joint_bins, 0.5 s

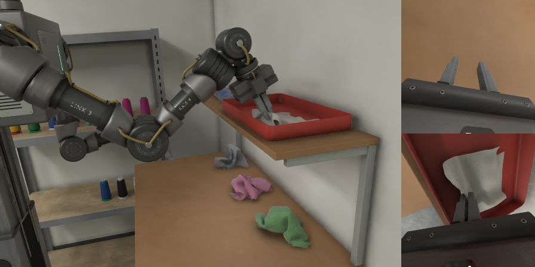R joints 48 0 1 90 -2 -112 -89, 694 -270 401, 44 -1 -90, 90 -1 44, 3. L joints -2 -10 14 109 5 -79 -23, 474 295 94, 45 -1 -89, -1 -100 0, 39. Torso joints 944. Base. Camera 358 -959 592, 20 93 -30, 97 -23 -7

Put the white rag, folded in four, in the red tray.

127 128 128 127 128 128 128 0 128 128 128 128 128 128 128 90 128 128 128 128
